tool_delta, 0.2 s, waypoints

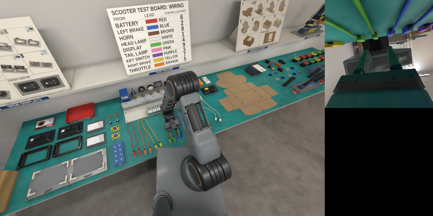R 83 704 265, 29 57 -77, 94 -1 35, 41. Base. Head 0 55. Camera 1559, 0 82 57, 100 0 0

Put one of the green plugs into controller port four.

R510497504501501500500 B500500500 E499500
